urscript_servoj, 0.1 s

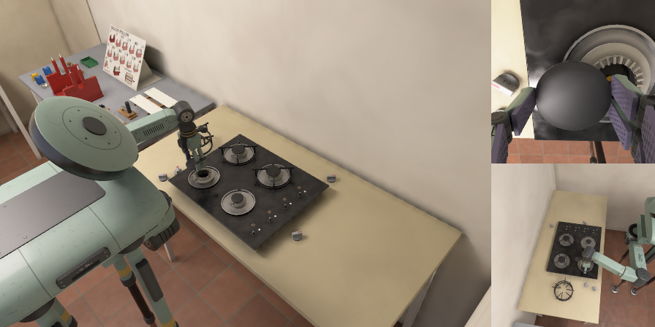R joints -97 103 76 114 73 98 -20, 563 263 935, -1 1 -100, 1 -100 -1, 72. Torso joints 617. Base. Camera -51 -806 1972, 48 58 -66, 72 -69 -8
servoj([-1.6917, 1.7992, 1.3246, 1.9931, 1.2693, 1.7040, -0.3562])
rq_move(102)
set_torso([0.617])
set_base([0.000, 0.000, 0.0000])

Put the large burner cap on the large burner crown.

servoj([-1.6586, 1.8046, 1.3228, 2.0614, 1.2454, 1.6784, -0.4566])
rq_move(123)
set_base([0.000, 0.000, 0.0001])
